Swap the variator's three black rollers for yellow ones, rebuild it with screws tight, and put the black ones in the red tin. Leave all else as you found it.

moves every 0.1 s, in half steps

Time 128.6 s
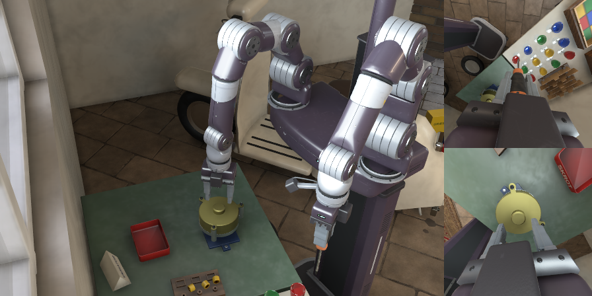C539 R499773523500600500402500520056e512649537 L561729447501600500449500414030e591622484

R497552500
R499552501
R500538503
R501518501500500503500
L503498503
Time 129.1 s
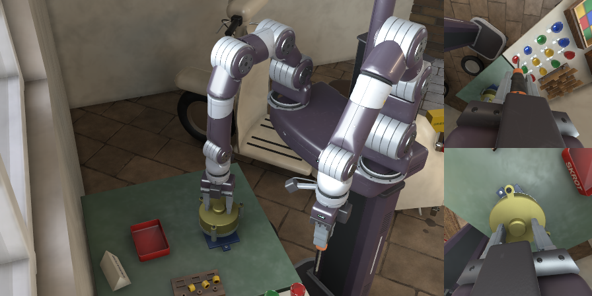C539 R498784523500600500402500520056e508659533 L561729447501600500449500414030e591622484

R501498501
R501498501500500500460
R501500501500500500460
R501500501500500500460
R500500503500500500490
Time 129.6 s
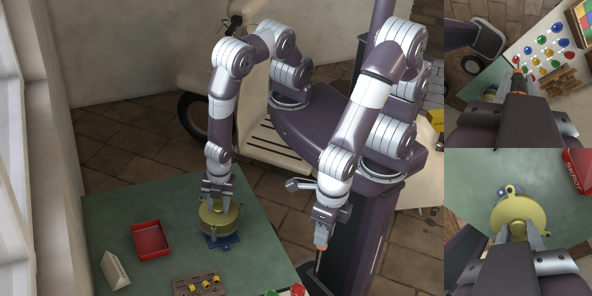C539 R498784523500600500402500520037e509659533 L561729447501600500449500414030e591622484

R500500503500500500490
R501500501500500500490
hold
hold
hold
hold
